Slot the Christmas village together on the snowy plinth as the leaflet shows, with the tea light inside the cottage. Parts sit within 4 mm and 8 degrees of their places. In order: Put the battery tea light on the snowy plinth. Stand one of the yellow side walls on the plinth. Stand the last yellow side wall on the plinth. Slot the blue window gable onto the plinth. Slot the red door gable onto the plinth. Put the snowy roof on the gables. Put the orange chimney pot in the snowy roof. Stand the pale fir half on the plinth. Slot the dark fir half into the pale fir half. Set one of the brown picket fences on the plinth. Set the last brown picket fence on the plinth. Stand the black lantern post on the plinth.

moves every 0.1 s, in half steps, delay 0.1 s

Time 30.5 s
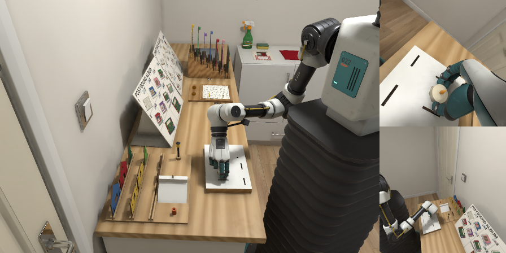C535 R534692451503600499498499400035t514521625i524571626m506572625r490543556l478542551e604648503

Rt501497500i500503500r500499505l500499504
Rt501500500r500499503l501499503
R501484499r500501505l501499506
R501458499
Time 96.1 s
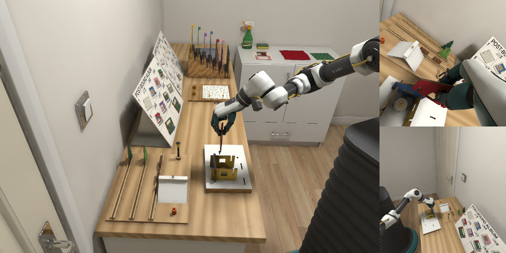C535 R533652458494600501400494506000t515541625i523555626m507554625r490543556l478541551e623623505

R540562463
R518558481
R503538494
hold
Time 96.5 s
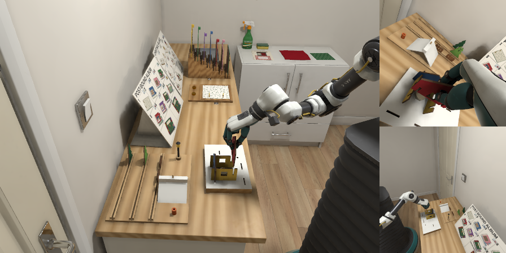C535 R542662451494600500400494500000t515541625i523555626m507554625r490543556l478541551e636639490

hold
hold
hold
hold
hold
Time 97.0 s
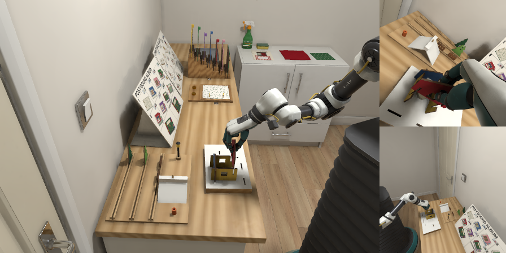C535 R542664451494600500400494500000t515541625i523555626m507554625r490543556l478541551e637640488

R498498496
R497498497
hold
hold
hold
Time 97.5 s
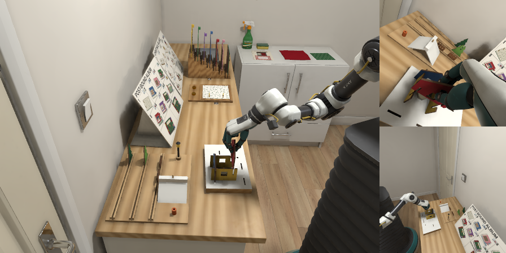C535 R542664451494600500400494500000t515541625i523555626m507554625r490543556l478541551e636640488

hold
R501502496499496499500
R503506497498494496500
R503508497498496496500
R503508497
R501510496
